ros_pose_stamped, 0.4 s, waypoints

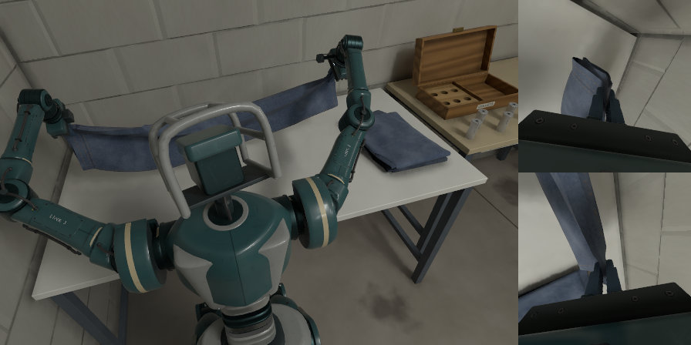R 648 -517 1081, 58 5 -82, 81 6 58, 8. L 585 450 1093, 53 3 -85, 85 6 53, 7. Base. Camera -443 0 1673, 73 -13 -67, -24 -97 -7
right_pose: {position: {x: 0.6481, y: -0.5165, z: 1.0806}, orientation: {x: 0.647, y: 0.700, z: 0.222, w: 0.206}}
right_gripper: {position: 0.0080}
left_pose: {position: {x: 0.5847, y: 0.4498, z: 1.0934}, orientation: {x: 0.654, y: 0.704, z: 0.200, w: 0.191}}
left_gripper: {position: 0.0073}
base: {forward: 0.0000, left: 0.0000, turn_left: 0.000}

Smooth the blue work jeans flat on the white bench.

right_pose: {position: {x: 0.6474, y: -0.5158, z: 1.0811}, orientation: {x: 0.647, y: 0.700, z: 0.222, w: 0.206}}
right_gripper: {position: 0.0060}
left_pose: {position: {x: 0.5839, y: 0.4509, z: 1.0930}, orientation: {x: 0.654, y: 0.704, z: 0.200, w: 0.191}}
left_gripper: {position: 0.0056}
base: {forward: 0.0000, left: 0.0004, turn_left: 0.000}
